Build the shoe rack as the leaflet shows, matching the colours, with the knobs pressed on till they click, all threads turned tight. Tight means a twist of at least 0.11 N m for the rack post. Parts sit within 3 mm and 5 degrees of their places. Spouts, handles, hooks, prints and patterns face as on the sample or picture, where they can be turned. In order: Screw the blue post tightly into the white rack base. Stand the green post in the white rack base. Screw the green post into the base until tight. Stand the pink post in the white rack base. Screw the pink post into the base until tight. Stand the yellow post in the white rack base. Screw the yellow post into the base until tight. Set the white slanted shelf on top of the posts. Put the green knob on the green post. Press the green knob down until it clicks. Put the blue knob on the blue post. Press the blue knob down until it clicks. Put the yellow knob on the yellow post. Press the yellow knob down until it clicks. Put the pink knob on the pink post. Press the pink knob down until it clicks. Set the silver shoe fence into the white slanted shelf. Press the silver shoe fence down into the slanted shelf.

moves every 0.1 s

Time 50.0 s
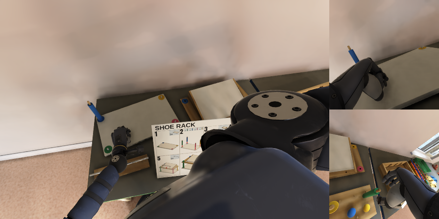C557 R649638333500600500551500586043t514518624i521575625m504576625r487576622l473577609e617525271 L450680333512583554538547420000t521456580i518452625m506457574r490460566l478462560e425625217 E460556

R500509501
R500517500
R501523499
R501525500
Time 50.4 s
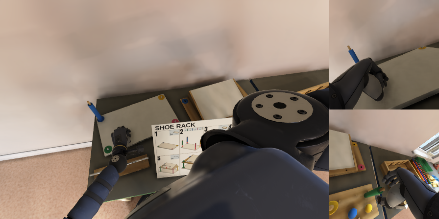C557 R649646333499600500551500586043t514518624i521575625m504576625r487576622l473577609e619531272 L450680333512583554538547420000t521456580i518452625m506457574r490460566l478462560e425625217 E460556

R500523500
R499518500
R499510500500500499500
hold
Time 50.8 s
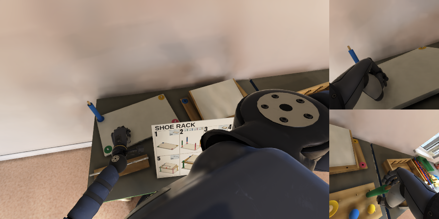C557 R649653333500600500551500586043t514518624i521575625m504576625r487576622l473577609e620538273 L450680333512583554538547420000t521456580i518452625m506457574r490460566l478462560e425625217 E460556

hold
R500499499
Rt501504500i500496500m500495500r500496500l500497500
Rt501512500i500488500m500488500r500488500l500490500
Rm500488500r500488500l500489500
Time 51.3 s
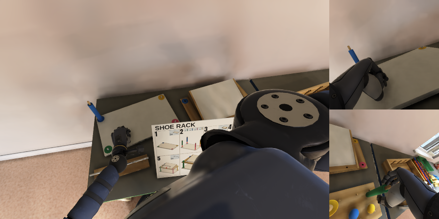C557 R649653333500600500551500586033t515522624i521570625m504570626r487571622l473574610e620538273 L450680333512583554538547420000t521456580i518452625m506457574r490460566l478462560e425625217 E460556

Rt500510501i500488500m500488500r500488500l500489500
Rt500508501i500495500m500494500r500494500l500495500
Rt500499500i500499500m500499500r500494500l500493500
Rt500507497i500497498m500499498
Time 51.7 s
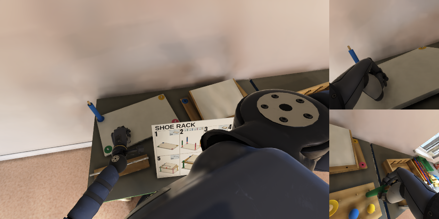C557 R649652333500600500551500586018t515529626i521562626m504562626r487560622l473564610e620538273 L450680333512583554538547420000t521456580i518452625m506457574r490460566l478462560e425625217 E460556

Rt501515494i499492497m500496497
R500499500t502521492i499490496m500494497
R500491500t502518494i499490497
R500482500t502518494i500488496m501492498r500499500l500498500
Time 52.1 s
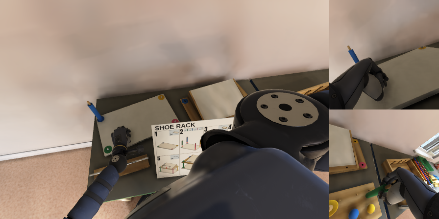C557 R649651333500600500551500586016t515532623i521562625m503562625r487557622l473559610e620536272 L450680333512583554538547420000t521456580i518452625m506457574r490460566l478462560e425625217 E460556

R499479500i500487496
R499482500
R500489499m500492497
hold
